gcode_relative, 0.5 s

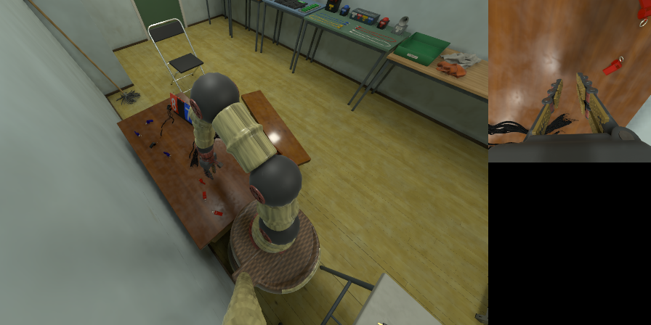R 500 22 178, -1 6 -100, -39 92 6, 31. Base. Camera 30 150 1073, 39 -32 -86, -63 -78 0

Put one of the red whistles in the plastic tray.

G91 G1 X-2.4 Y53.9 Z3.5 A-3.5 B-0.3 C2.0 S31.3
